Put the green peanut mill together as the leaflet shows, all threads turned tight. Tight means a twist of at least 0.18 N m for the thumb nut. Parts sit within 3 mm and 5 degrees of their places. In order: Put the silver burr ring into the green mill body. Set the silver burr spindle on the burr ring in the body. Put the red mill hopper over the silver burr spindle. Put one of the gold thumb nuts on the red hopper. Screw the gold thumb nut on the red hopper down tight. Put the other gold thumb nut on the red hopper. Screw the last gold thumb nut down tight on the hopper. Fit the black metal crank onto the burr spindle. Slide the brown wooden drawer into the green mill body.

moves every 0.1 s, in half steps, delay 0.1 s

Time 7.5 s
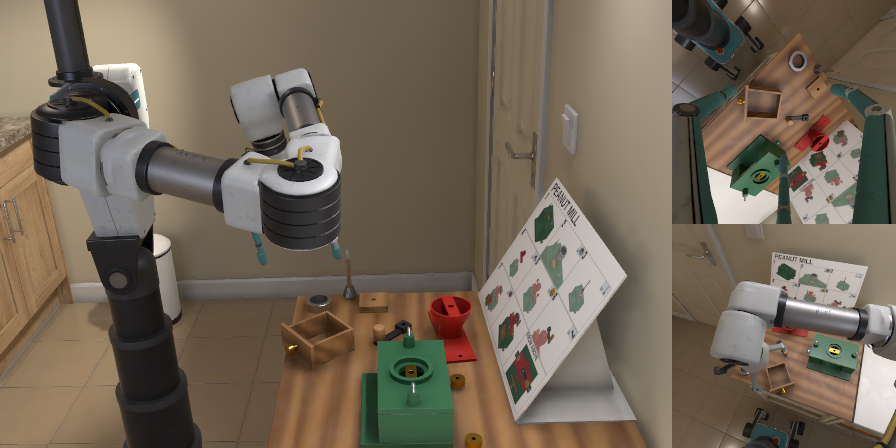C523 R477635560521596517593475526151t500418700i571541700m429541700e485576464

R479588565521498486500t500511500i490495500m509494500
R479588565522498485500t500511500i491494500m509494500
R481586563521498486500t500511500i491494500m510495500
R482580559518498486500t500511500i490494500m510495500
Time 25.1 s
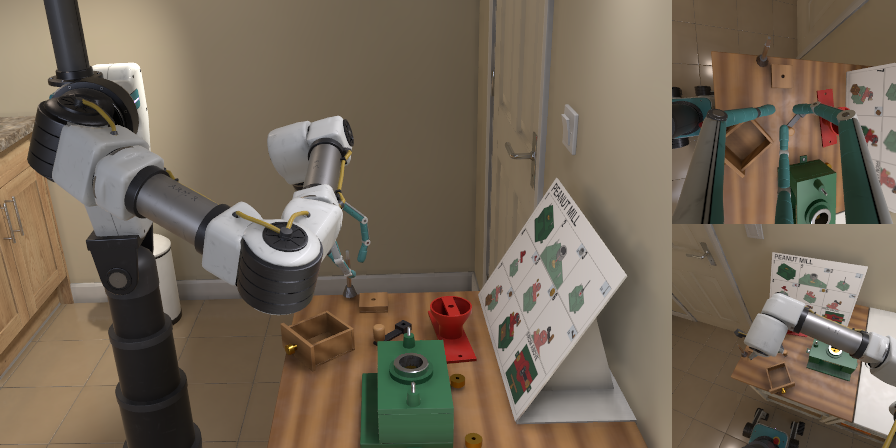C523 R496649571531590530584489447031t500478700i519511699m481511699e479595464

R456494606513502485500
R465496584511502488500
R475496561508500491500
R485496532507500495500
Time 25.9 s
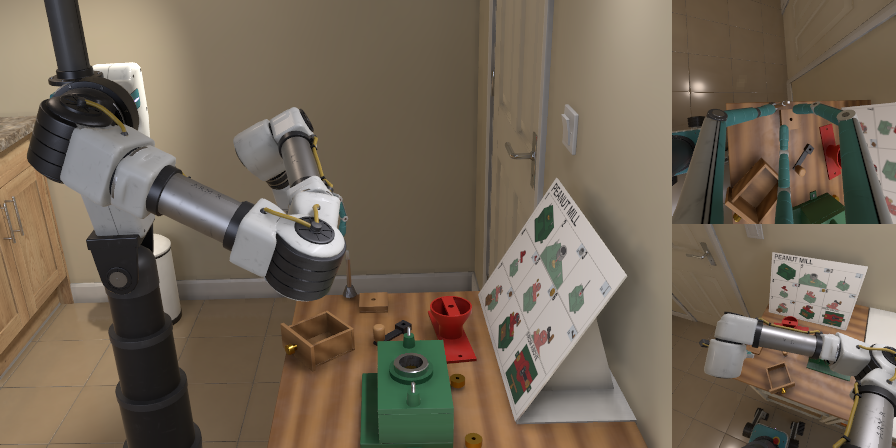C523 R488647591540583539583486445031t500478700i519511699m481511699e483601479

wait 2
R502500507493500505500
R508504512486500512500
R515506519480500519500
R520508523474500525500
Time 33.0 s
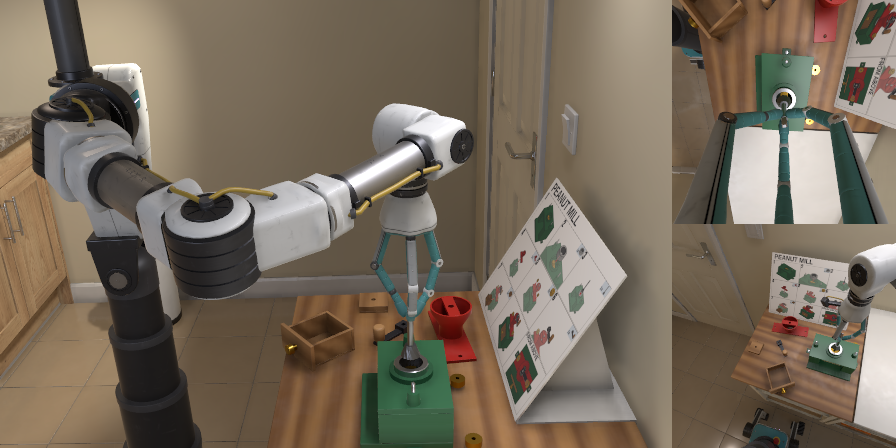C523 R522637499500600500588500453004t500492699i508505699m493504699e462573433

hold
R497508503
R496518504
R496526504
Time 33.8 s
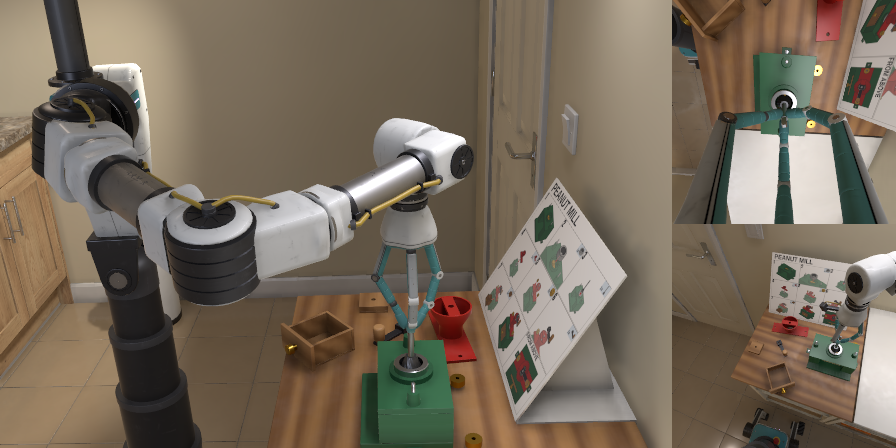C523 R522643499500600500588500453004t500492699i508505699m493504699e462575434

R497518503
R497512503
hold
hold
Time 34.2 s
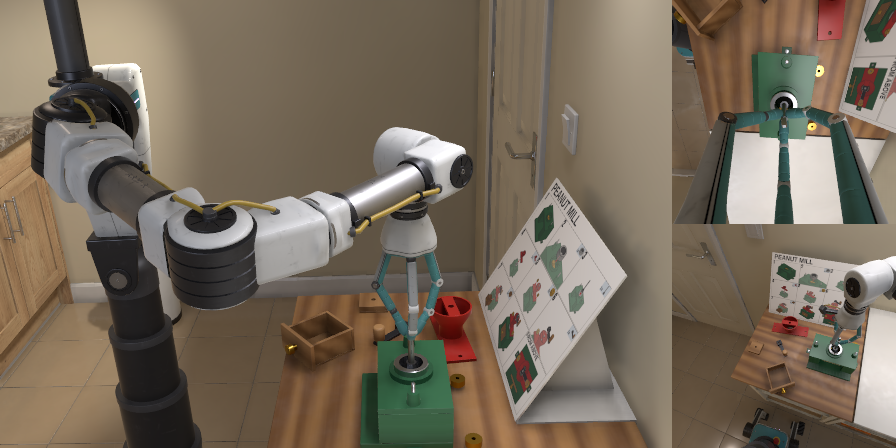C523 R522646499500600500588500453004t500492699i508505699m492504699e462576434

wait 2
Rt500506498i492496497m508495497
Rt500501500i500500501m500500501
Rt500499500i501500500m499500500
Rt500498500i501501500m499501500
Rt500498500i501501499m499501499
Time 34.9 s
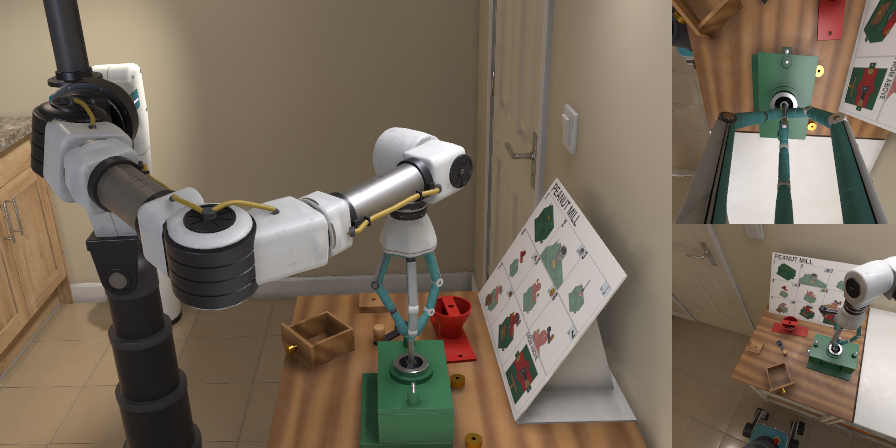C523 R522646499500600500588500453007t500491699i509506700m491505700e462577434

Rt500497500i502501500m498501500
Rt500492500i507504500m492504500
Rt500486500i512507500m488507500
R499498501t500483500i515508500m485509500
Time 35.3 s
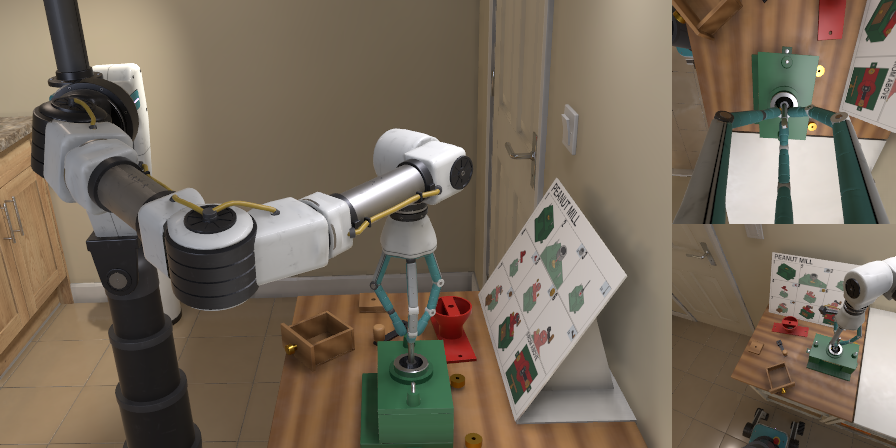C523 R521646499500600500588500453016t500485699i512508699m488507699e462577434

Rm490506500
hold
hold
hold
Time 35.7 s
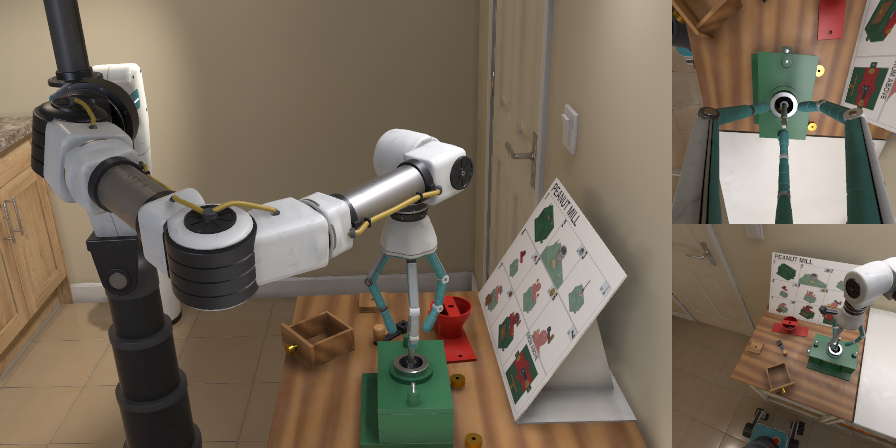C523 R522647499500600500588500453050t500469699i527516699m473516699e462577434

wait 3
R497490503
R497476503
R497462503
R497450500
R499448501
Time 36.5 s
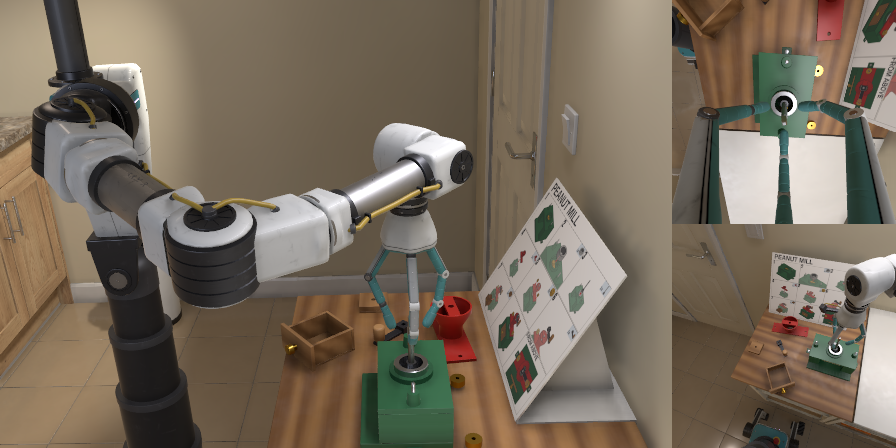C523 R522643499500600500588500453050t500469699i527516699m473516699e462575434

R499454501
R497468503
hold
R497492503
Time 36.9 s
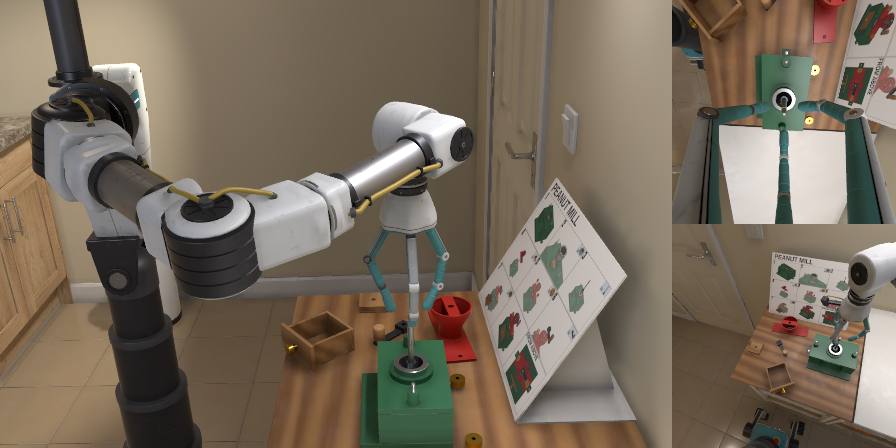C523 R522636499500600500588500453050t500469699i527516699m473516699e463573434

hold
hold
R501488523503502494500t500494500i506503500m494503500
R505478545505502486500t500488500i510506500m489506500
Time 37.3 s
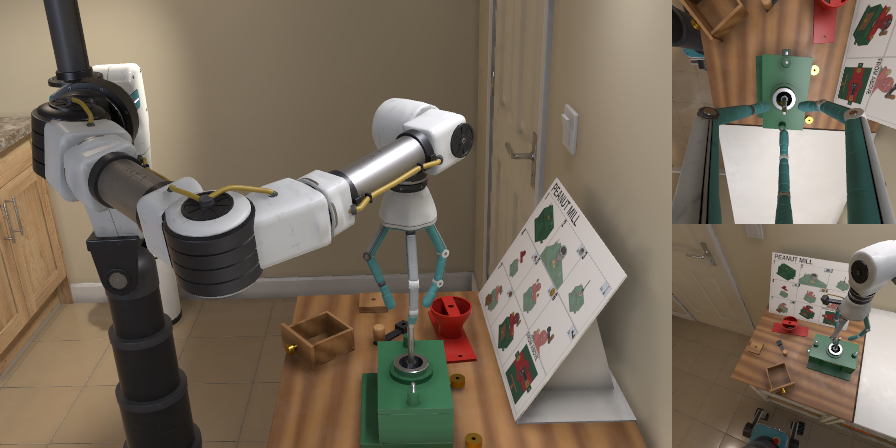C523 R522635499500600500588500453050t500468699i527516699m473516699e463573434

R511474577509502478500t500484500i514508500m486508500
R517478601508502473500t500484500i515509500m485509500
R519486617511502470500t500486500i513508500m487508500
R520496621513502468500e530508532
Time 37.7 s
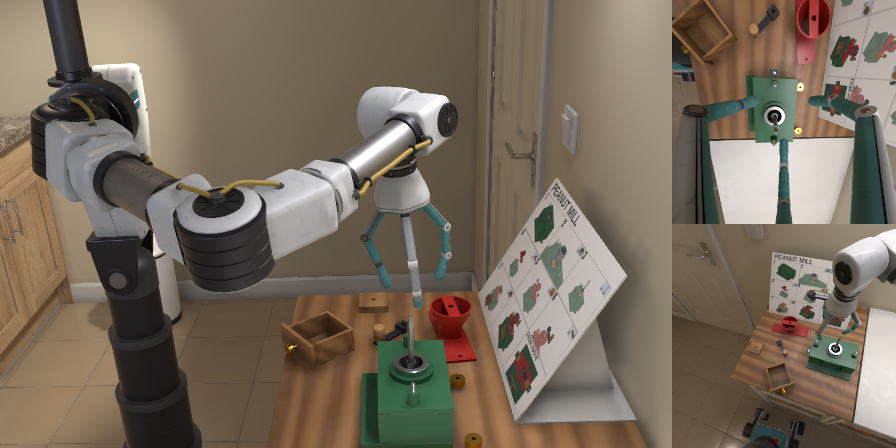C523 R525632513513599504587490451091t500448699i545526699m455526699e466573436

R519514619514502467500
R519530614514502467500
R515554605512502465500
R515570594514502467500
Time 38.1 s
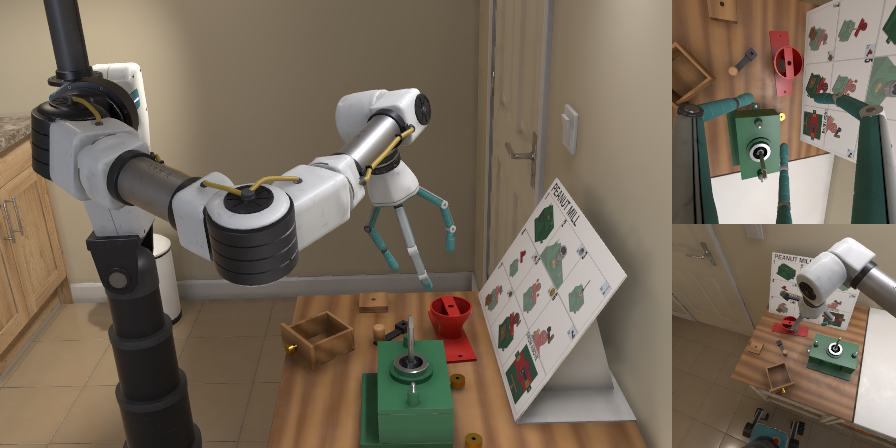C523 R531634534533594511583477449103t500442699i550529699m450529699e472575444

R510584582513502468500
R508582572513502471500
R506570556510502477500
R504550541508502483500
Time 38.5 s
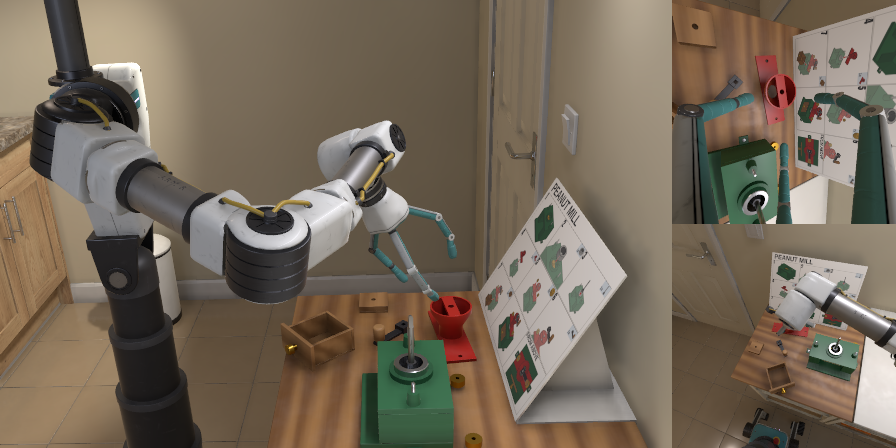C523 R534649549550585517577466445103t500442699i550529699m450529699e474585450

R501526523
R499510510503500494500
hold
hold
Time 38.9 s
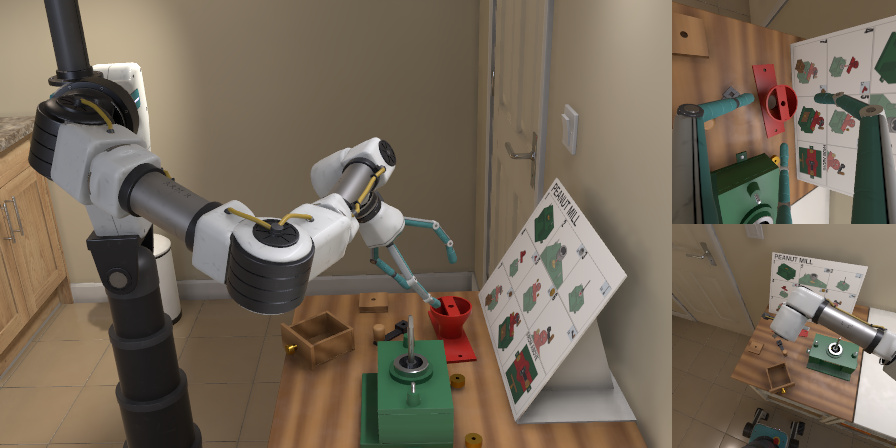C523 R535653553555581519574463444103t500442699i550529699m450529699e475590452

hold
hold
R497498503
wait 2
R504500504496500507500
R513506506492500517500
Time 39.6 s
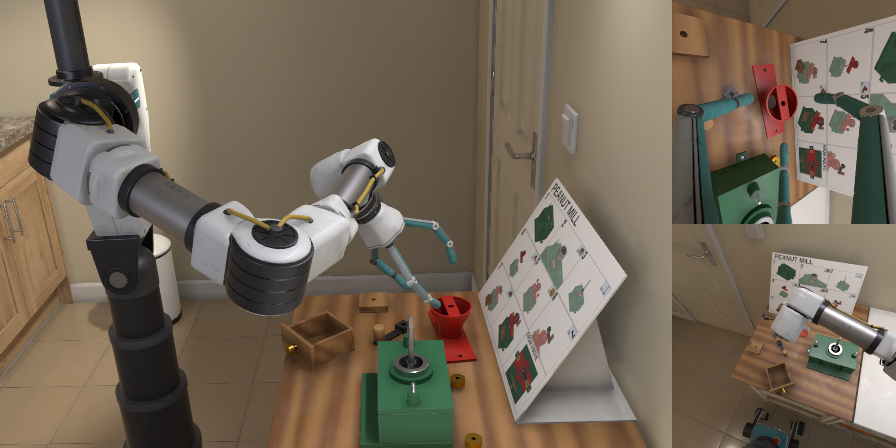C523 R535653552555581519574463444103t500442699i550529699m450529699e474590452

R523510510490500529500
R528514514488500537500
R532514515485500540500
R532516515484500542500
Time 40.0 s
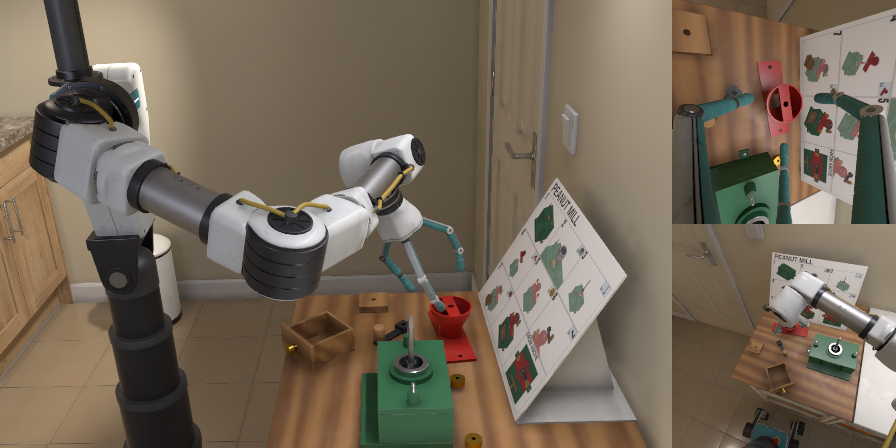C523 R538656553539591514580474446103t500442699i550529699m450529699e479589458

R532518515484500542500
R530520514487500542500
R530526514486500539500
R526530513488500535500
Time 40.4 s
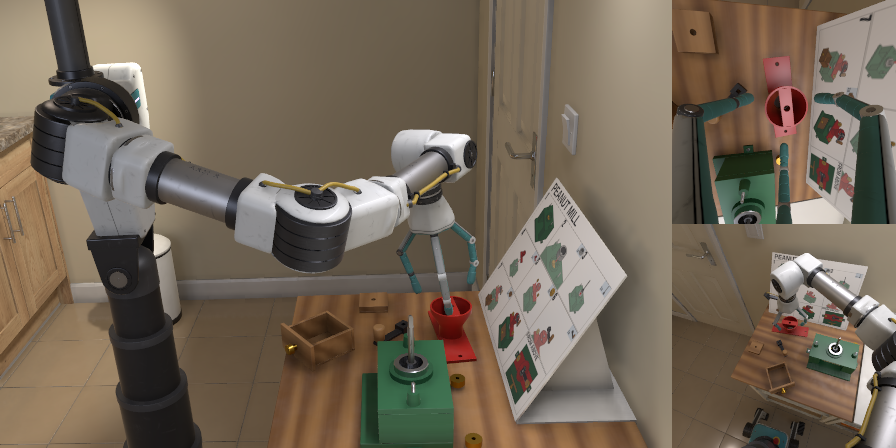C523 R543661555514599505585491448103t500442699i550529699m450529699e486587473

R516538509491500525500
R507540504
R500528500
R499512499
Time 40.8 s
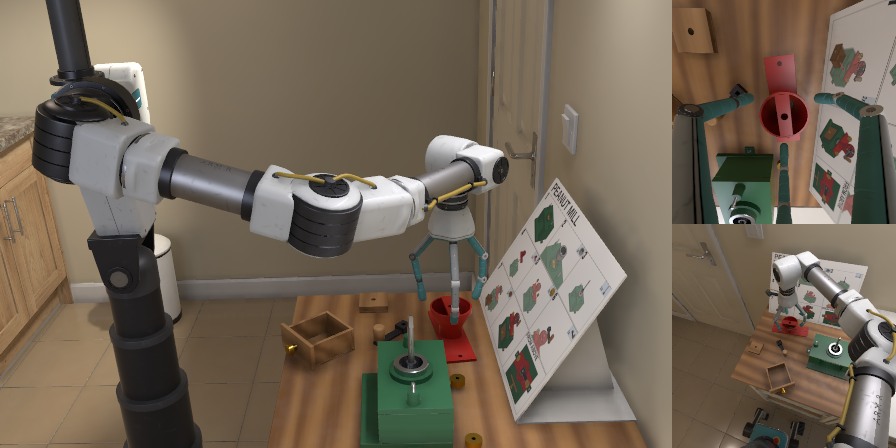C523 R545668556499600500585501448103t500442699i550529699m450529699e490588486

hold
hold
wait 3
Rt500506500i495497500m504497500
hold
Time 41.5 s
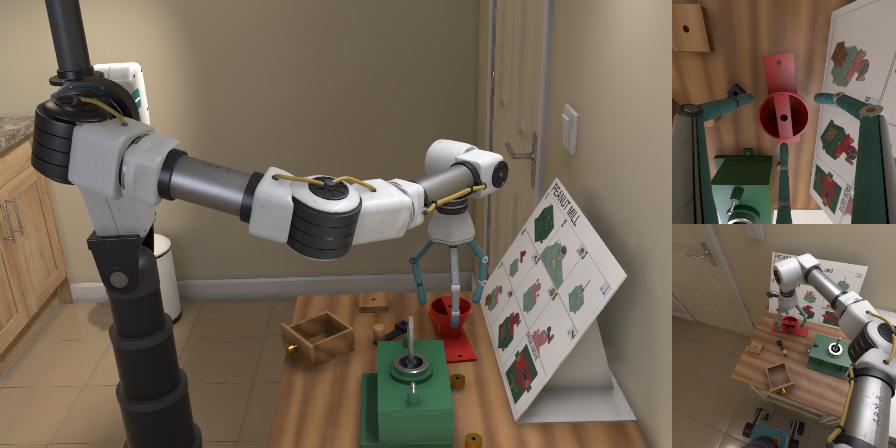C523 R545669556500600500585500448103t500442699i550529699m450529699e489589486

Rt500506500m504497500
Rt500505500i496497500m505498500
Rt500505500i496497500m505498500
Rt500505500i496497500m504498500
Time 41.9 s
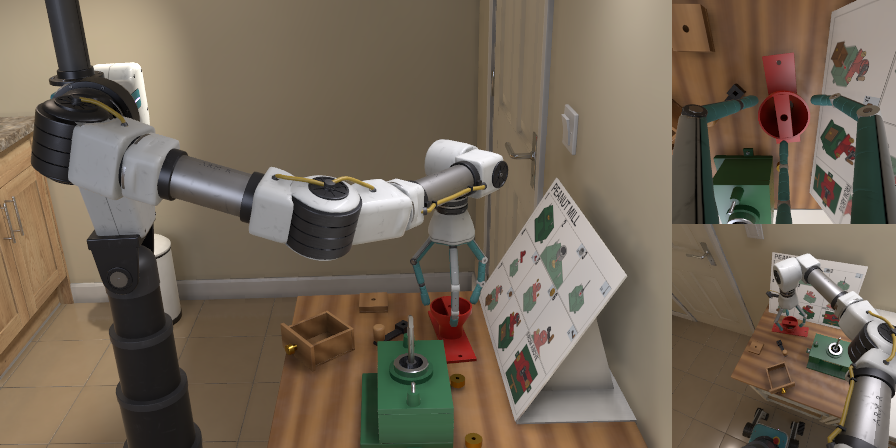C523 R545669556500600500585500448089t500450699i545526699m455526699e489589486

Rt500505500i496498500m504497500
Rt500505500i496498500m504497500
Rt500505500i496498500m504497500
Rt500499500i496498500m504498500
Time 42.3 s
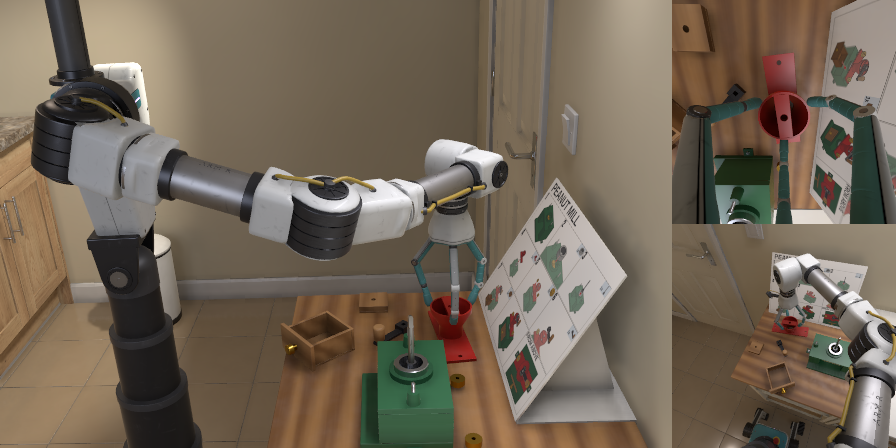C523 R545669556500600500585500448077t500456699i539523699m460523699e489589486

Rt500503500
Rt500511499i487492498m513492498
Rt500519497i478487496m522487496
Rt500521496i475485494m526485494
R499486501
R499464501
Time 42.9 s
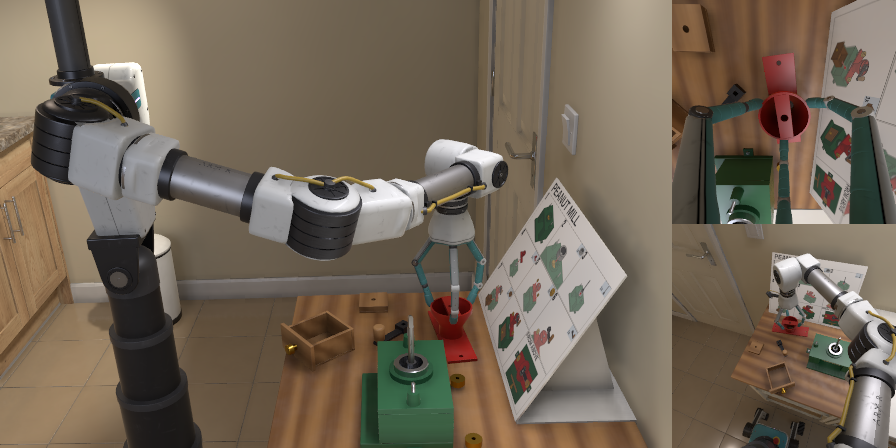C523 R545669556500600500585500448072t500459699i537522699m462522699e489589486

R497432503i475485494
R497402503500502500500m525484494
R497382503500504500500
R497372503
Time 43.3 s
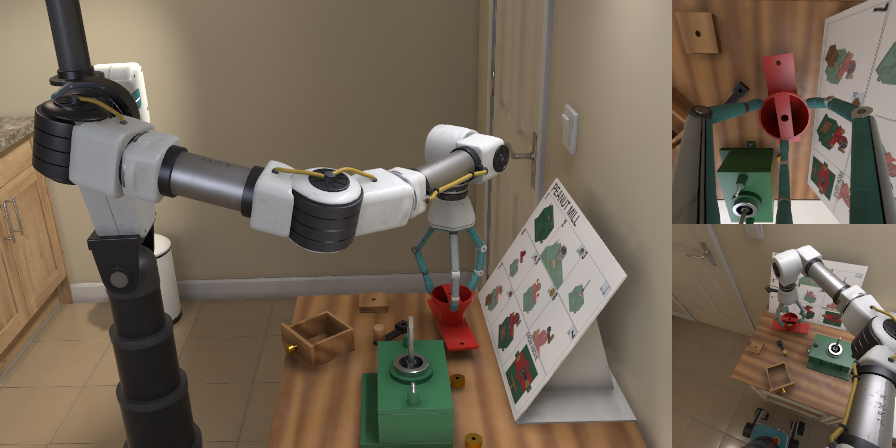C523 R545660556500600500585500448072t500459699i537522699m463522699e490585485

R496370502499504501500
R496370499499504501500
R491376486499506501500
R482388463500506500500
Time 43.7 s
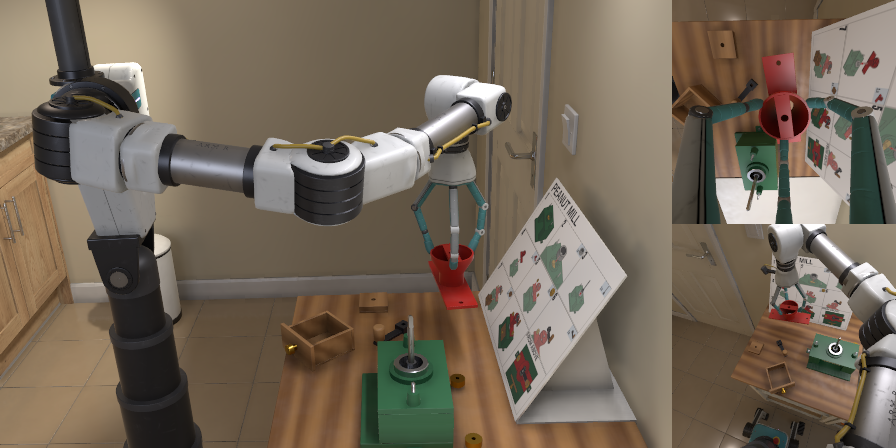C523 R545637556500600500584500446072t500459699i537522699m463522699e492574484

R468414434500506500500
R460444407e473476408
R452470392499504501500e460478392
R450482385499504501500
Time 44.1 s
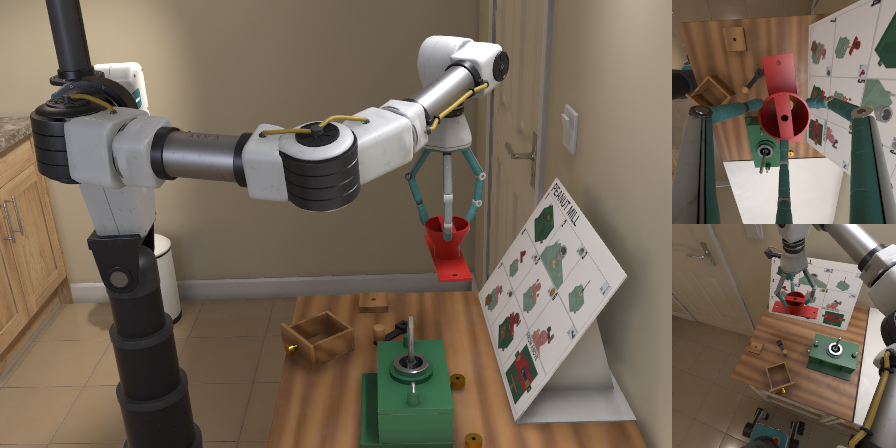C523 R541621546500600500582500443072t500459699i537522699m463522699e490566474

R449486387499506501500
R449488387
R450488388499504501500
R450488388499504501500
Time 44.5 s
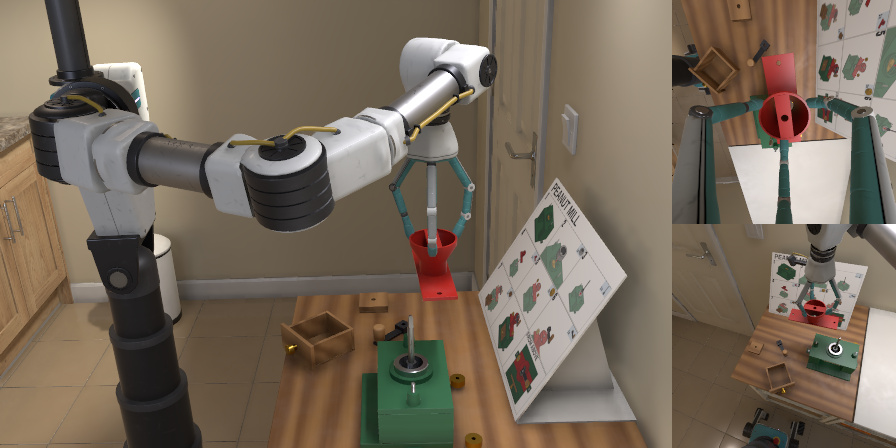C523 R532619525500600500580500441072t500459699i537522699m463522699e481564454

R452494392500504500500
R455506400500504500500
R465524423
R478540456499502501500
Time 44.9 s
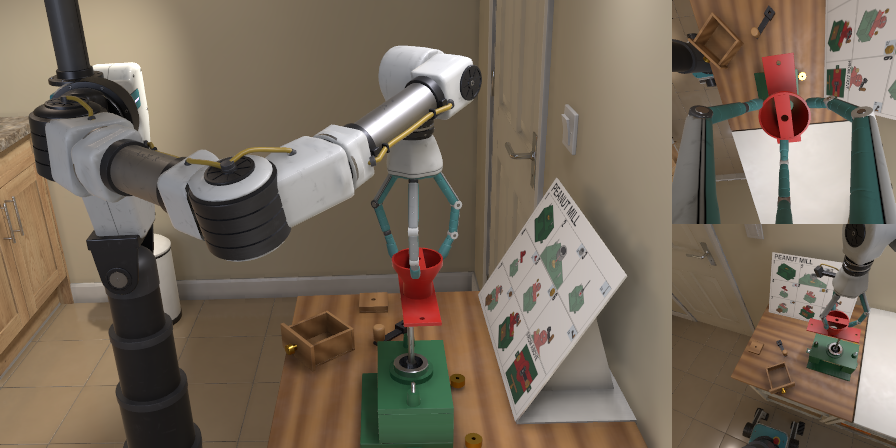C523 R524619505501600500579500439072t500459699i537522699m463522699e468565438

R491554483
R497560500
R497558503
R497552503
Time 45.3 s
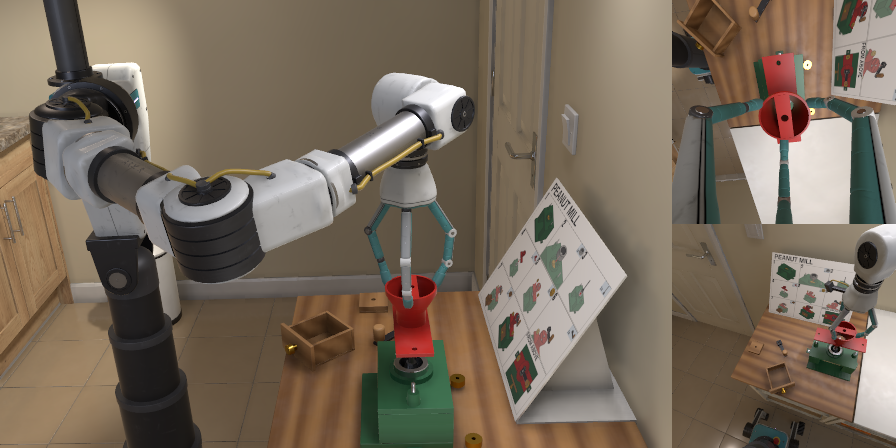C523 R522628499500600500578500438072t500459699i537522699m463522699e463569434

R496536502
R497518503
hold
hold
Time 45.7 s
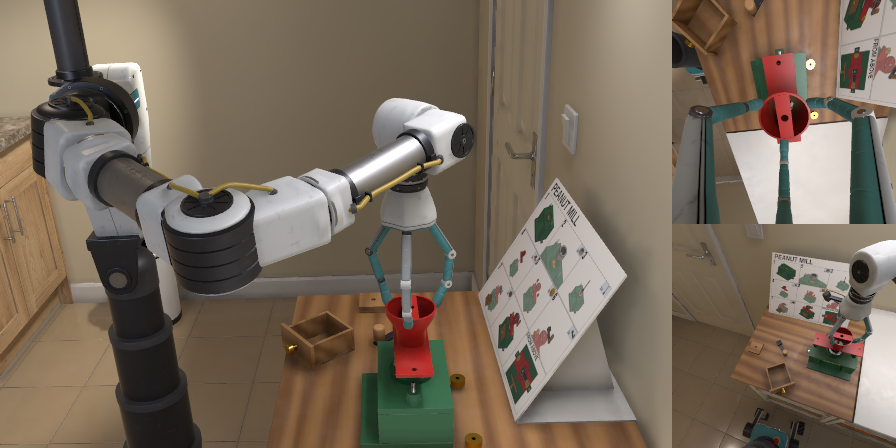C523 R522635499500600500578500438072t500459699i537522699m463522699e463572434

hold
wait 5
R496502504500502500500
R495510506500504497500
R495516506
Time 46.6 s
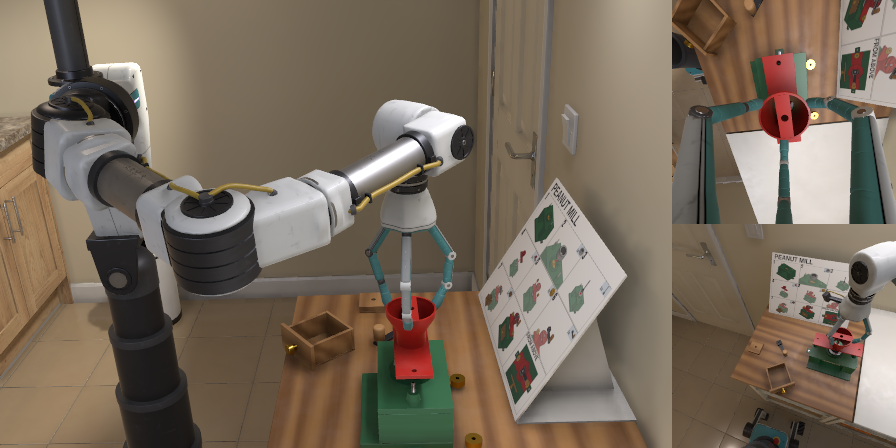C523 R522636499500600500578500437072t500459699i537522699m463522699e463572433

R496516504
R497516503
R497516503
R497518503
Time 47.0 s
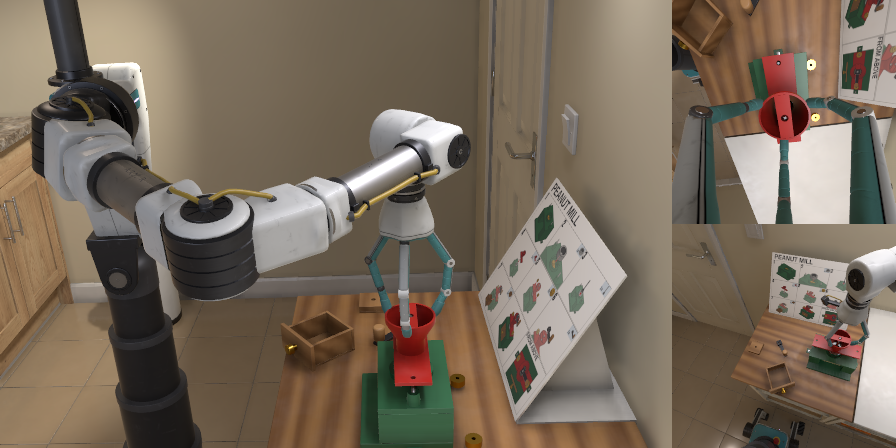C523 R521640499501600500577499437072t500459699i537522699m463522699e462573433

R497518503
R497518503
R499514501
R499508501
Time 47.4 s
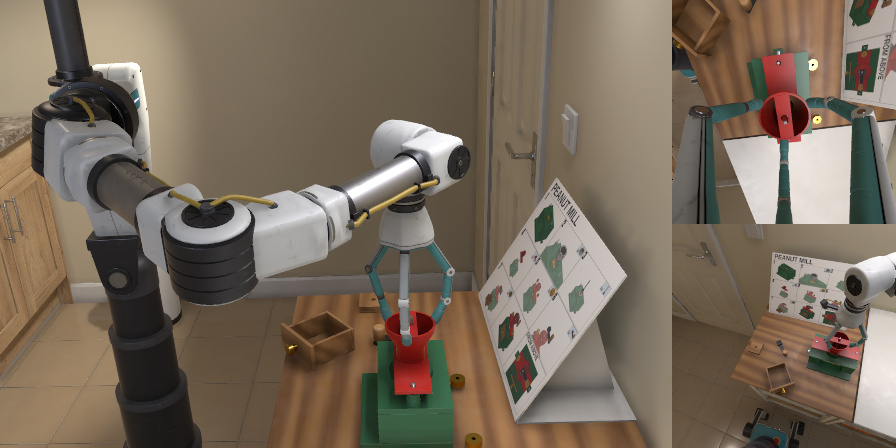C523 R521644499501600500577499437072t500459699i537522699m463522699e462575433

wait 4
R496500502t500509499i487492498m512491498
Rt500500501i500500501m500500501
Rt500499500i501500500m499500500
Rt500499500i501501500m499501500
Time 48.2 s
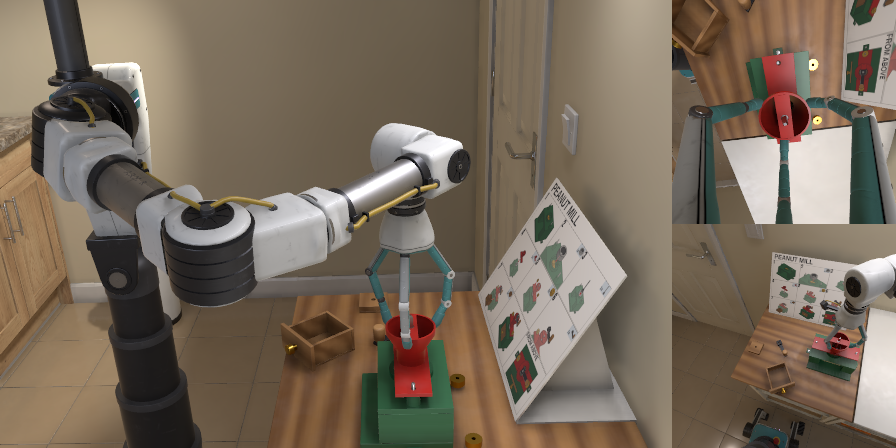C523 R521644499501600500577499437074t500458699i538522700m462522700e462575433

Rt500498499i501501499m499501499
Rt500497500i501501500m498501500
Rt500491500i506503500m493504500
Ri506503500m494503500
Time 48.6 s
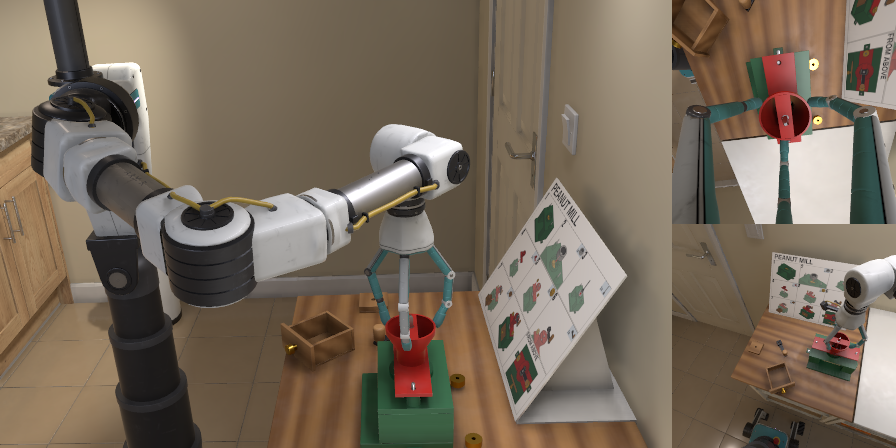C523 R521645499501600500577499437079t500455699i540524699m460524699e461575433

Ri504502500
hold
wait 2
R497484503
R497464503
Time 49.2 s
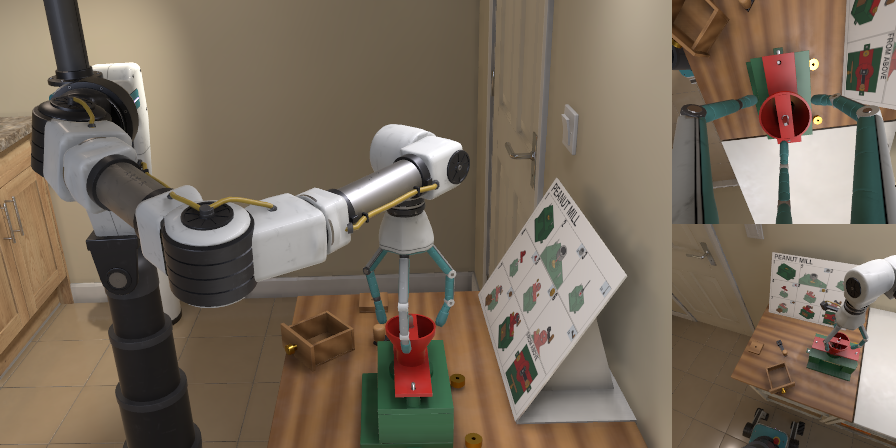C523 R521645499501600500577499437092t500448699i546527700m454527699e461575433

R499446501
R499442501
R497452503
hold
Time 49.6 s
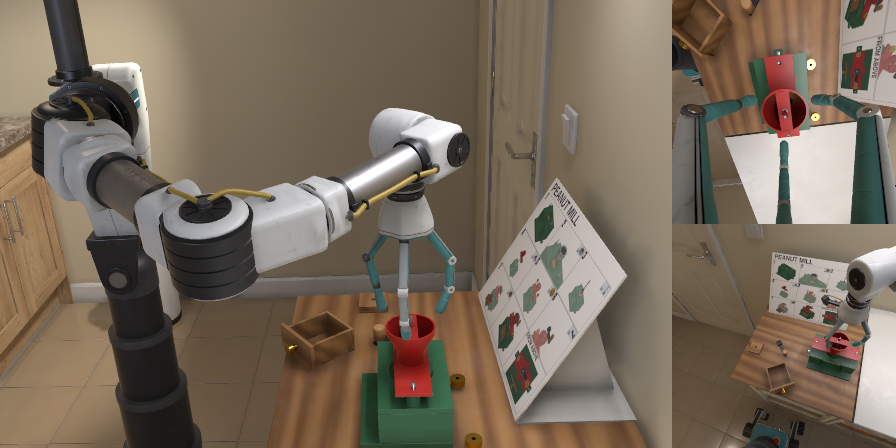C523 R521637499501600500577499437092t500448699i546527700m454527699e462573433

R499486504
R499496501
hold
hold
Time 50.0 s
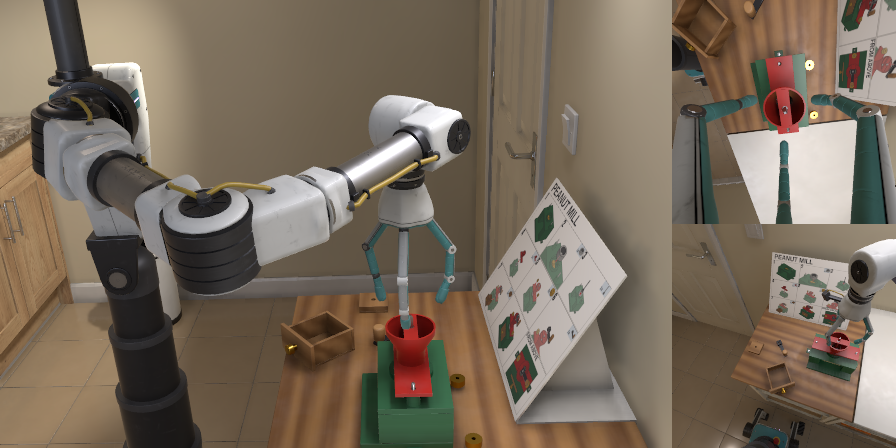C523 R521634499501600500577499437092t500448699i546527700m454527699e462572433

R508492488500508500500t500506500i495497500m505497500
R523486472500516497500t500512500i490494500m510494500
R539480451500526494500t500512500i490494500m510494500
R551480438500534494500t500512500i490494500m510494500
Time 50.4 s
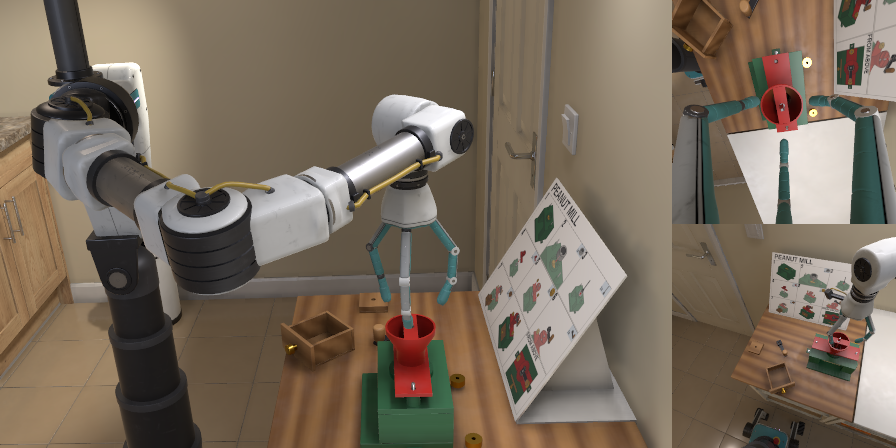C523 R523633497501600500575499434080t500454699i541524700m459524699e462571433

R556486429498538493500t500511500i490494500m510494500
R557498430500540492500t500503500i495497499m505497499
R548520441500540492500t500516496i479488494m521488494e488498489
R537542453501540490500t500503500i497498500m503498500
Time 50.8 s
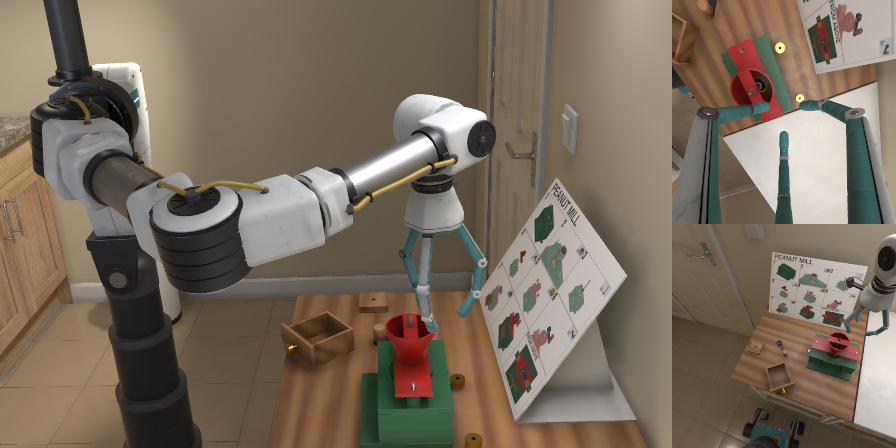C523 R533631485505600499558496419053t500468699i529517699m471517699e460570431

R524564468501540490500t500509499i489493498m511494498
R516580479502540491500t500494502i507504503m493504503
R508588488502538491500m494503502
R504586493502534491500
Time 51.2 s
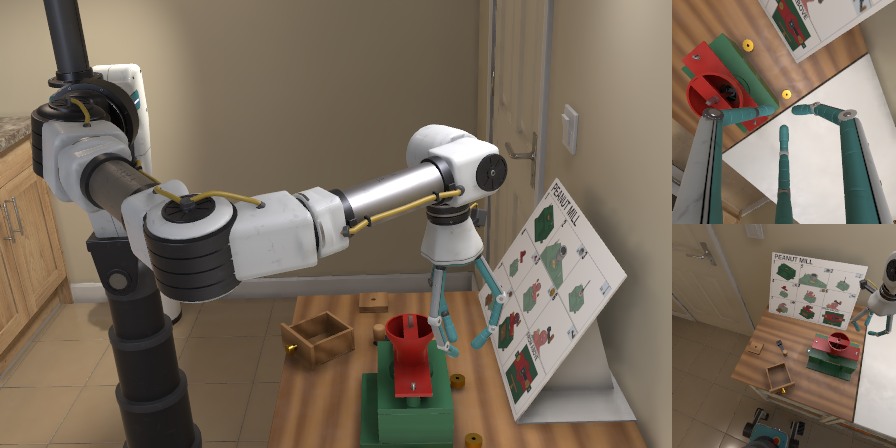C523 R539642478510600498536495407031t500476698i518510698m482511697e458572430

R501570496501526493500
R499550499501520496500
R499526501
hold
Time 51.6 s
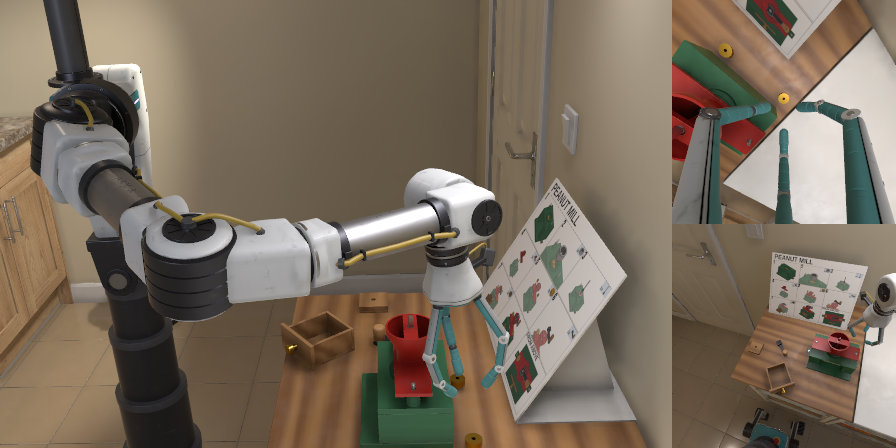C523 R540655476513599497519495402045t500471699i525514700m475514699e457577429

hold
hold
hold
R499498501
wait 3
R507516501500500503500
